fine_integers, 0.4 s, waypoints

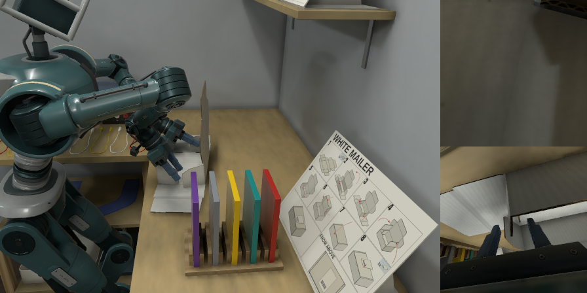R 377 -14 56, 55 -12 -82, 23 97 1, 52. L 475 217 45, 84 -28 -46, 31 95 -2, 2. Base. Camera 294 -1061 664, 19 88 -44, 98 -20 2
37677,-1400,5560,2988,25220,-812,5235,47531,21740,4488,3133,20269,-2153,225,0,0,0

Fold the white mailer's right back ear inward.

37620,-1662,5553,2979,25399,-812,5235,47696,21784,4073,2975,19907,-2120,0,5,-6,-2
